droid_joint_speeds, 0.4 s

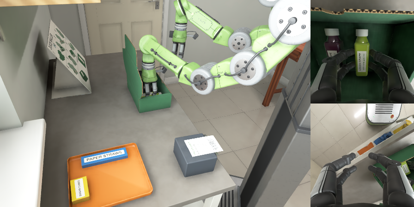R joints 14 -32 86 61 114 155 8, 432 -287 1009, 0 0 -100, -3 100 0, 30, tips 19 -23 147, 18 23 146, -18 23 147, -18 -23 147. L joints -30 26 14 62 134 128 109, 528 -62 894, 0 0 -100, -57 82 0, 33, tips 19 23 147, 18 -26 147, -18 -25 147, -18 24 146. Torso joints 789. Base. Camera 276 806 1506, 19 -78 -59, -96 -26 3

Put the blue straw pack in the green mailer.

[0.00, 0.00, 0.00, 0.00, 0.00, 0.00, 0.00, 0.76, 0.000, 0.000, 0.000, 0.000, 0.000, 0.000, 0.000, 0.000, 0.000, 0.000, 0.000, 0.000, 0.00, 0.00, 0.00, 0.00, 0.00, 0.00, 0.00, 0.62, 0.000, 0.019, 0.000, 0.000, -0.012, 0.000, 0.000, -0.015, 0.000, 0.000, 0.017, 0.000, 0.000, 0.000, 0.000, 0.000]
